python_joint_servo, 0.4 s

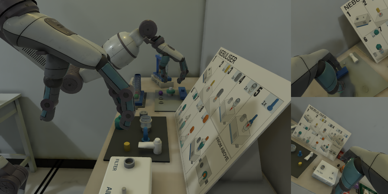R joints 62 56 -32 128 -134 91 -132, 640 -267 1028, 0 0 -100, 100 0 0, 119, tips 21 -14 152, 30 130 154, 6 130 155. L joints 55 16 3 94 18 -89 -3, 820 345 906, -1 -1 -100, -100 3 1, 42, tips 22 -26 153, 30 -89 154, 6 -89 154. Torso joints 472. Base. Camera 774 -576 1187, -8 92 -38, 100 8 -2
right.servo_j([1.084, 0.977, -0.550, 2.235, -2.342, 1.590, -2.307])
right.gripper.move(0.119)
right.move_thumb(0.021, -0.014, 0.152)
right.move_index(0.030, 0.130, 0.154)
right.move_middle(0.006, 0.130, 0.155)
left.servo_j([0.952, 0.286, 0.050, 1.643, 0.310, -1.555, -0.046])
left.gripper.move(0.042)
left.move_thumb(0.022, -0.026, 0.153)
left.move_index(0.030, -0.089, 0.154)
left.move_middle(0.006, -0.089, 0.154)
torso.move(0.472)
base.move(0.000, 0.000, 0.000)

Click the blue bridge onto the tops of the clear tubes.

right.servo_j([1.083, 0.979, -0.548, 2.236, -2.340, 1.589, -2.307])
left.servo_j([1.022, 0.279, 0.035, 1.439, 0.285, -1.409, -0.066])
left.gripper.move(0.043)
